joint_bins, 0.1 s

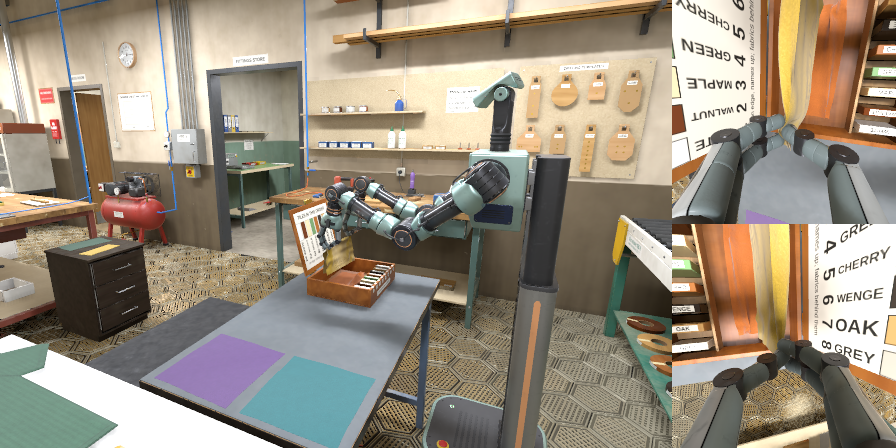R joints 45 -13 73 -4 -105 6, 656 -112 1007, 22 12 -97, 98 0 22, 0, tips 0 -2 142, 12 1 145, -12 7 146. L joints 45 -14 73 -5 -104 6, 657 106 1007, 22 -12 -97, -97 0 -23, 0, tips 0 6 143, 12 -7 145, -12 -6 144. Torso joints 766. Base. Camera 4 1399 1458, 42 -88 -24, -90 -43 0

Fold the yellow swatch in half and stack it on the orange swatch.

129 129 122 129 135 128 0 128 128 128 128 128 128 128 128 128 129 128 122 127 134 128 0 128 128 128 128 128 128 128 128 128 128 128 128 128
